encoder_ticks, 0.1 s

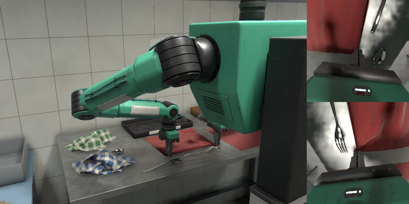R joints 65 49 -107 122 56 -70 -4, 386 -200 17, -1 0 -100, 100 -8 -1, 2. L joints 63 29 -102 113 57 -77 -6, 411 65 17, 1 -1 -100, -100 9 -1, 2. Torso joints 782. Base. Camera -508 642 567, 85 -46 -27, -48 -87 -3
2789,2605,832,3435,2683,1248,2006,2,2766,2379,889,3330,2702,1173,1985,2,782,0,0,2048

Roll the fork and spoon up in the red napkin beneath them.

2790,2606,831,3434,2687,1245,2004,20,2765,2382,890,3331,2701,1173,1989,20,782,0,0,2048
